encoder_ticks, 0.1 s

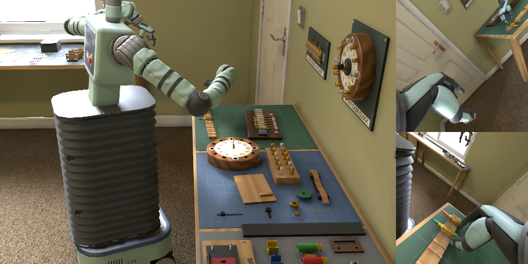R joints 43 49 -39 104 -116 82 134, 426 -117 39, -25 8 -97, 29 96 1, 14, tips 13 21 104, 13 58 106, 5 37 62. L joints -41 70 60 134 116 -80 21, 301 420 202, 0 1 -100, -94 34 0, 26, tips 13 -12 104, 13 -66 105, 5 -36 62. Torso joints 224. Base. Camera -285 -1783 753, 33 84 -42, 93 -37 -1
2537,2600,1608,3235,727,2977,3571,14,13,21,104,13,58,106,5,37,62,1585,2843,2729,3571,3370,1137,2286,26,13,-12,104,13,-66,105,5,-36,62,224,0,0,2048

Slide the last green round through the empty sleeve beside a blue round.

2532,2594,1599,3225,718,2969,3569,6,13,26,104,13,52,106,5,37,62,1585,2843,2729,3571,3370,1137,2286,27,13,-12,104,13,-66,105,5,-36,62,224,0,0,2048
